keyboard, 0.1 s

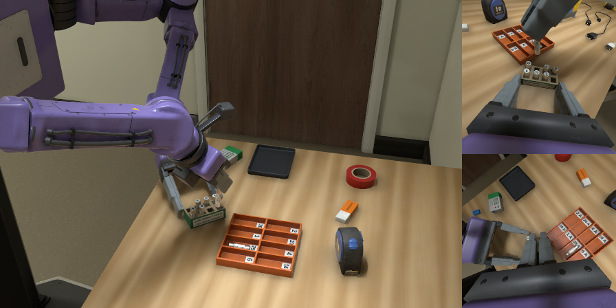R -26 588 798, 38 83 42, 73 1 -68, 9. L -73 664 840, 37 54 -75, -90 0 -44, 72. Camera 1486, -1 55 83, 100 1 0

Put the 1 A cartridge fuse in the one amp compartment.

R> d7 f4 s5 k2 e8 j3 x9 L> x10
